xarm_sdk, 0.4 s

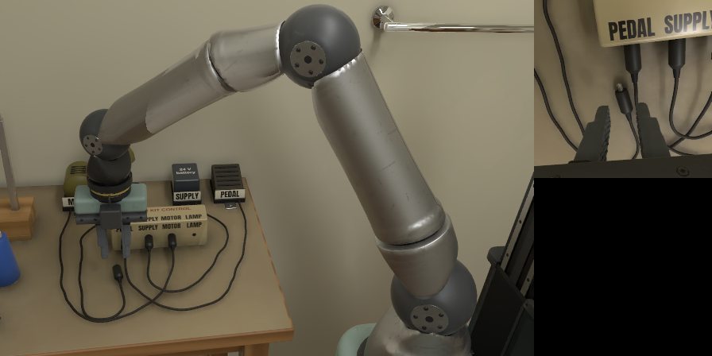R 487 -257 57, 0 0 -100, -100 1 0, 24. Camera 425 537 701, -20 -82 -53, -98 19 8
arm.set_servo_cartesian([486.9, -256.6, 56.8, 180.0, -0.2, -90.5])
arm.set_gripper_position(188)

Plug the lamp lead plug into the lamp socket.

arm.set_servo_cartesian([491.4, -254.3, 52.4, 180.0, -0.1, -88.2])
